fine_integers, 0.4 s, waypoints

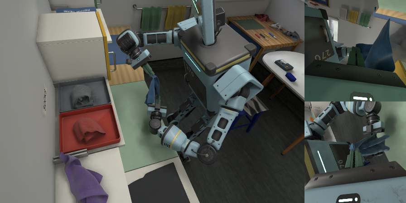R 376 -26 368, -51 54 -67, 67 -23 -70, 3. L 314 -15 166, -45 -89 6, 89 -45 0, 2. Base. Camera 697 667 1012, -30 -59 -75, -93 35 10
37638,-2610,36811,-19759,-11978,2122,310,31380,-1480,16593,14927,9178,-15750,195,0,0,0

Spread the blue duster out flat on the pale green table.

37634,-2277,36508,-20522,-10594,2414,0,31756,234,16547,15142,9681,-15339,0,5,2,0
